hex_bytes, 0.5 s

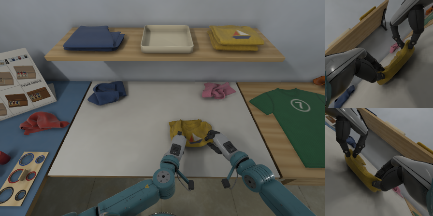R 200 588 313, -25 79 55, -33 -61 72, 7, tips 15 33 124, 20 54 126, 5 56 126. L 80 588 308, 17 79 58, -24 61 -76, 4, tips 12 -34 125, 21 -49 125, 4 -56 126. Base. Head 0 50. Camera 645, 0 76 65, 100 0 0

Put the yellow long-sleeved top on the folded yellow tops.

7AF9B06DC8557B7864FFF8008008008008008008008008007AC62E6E97C481F832FF3800800800800800800800800800800800800800800
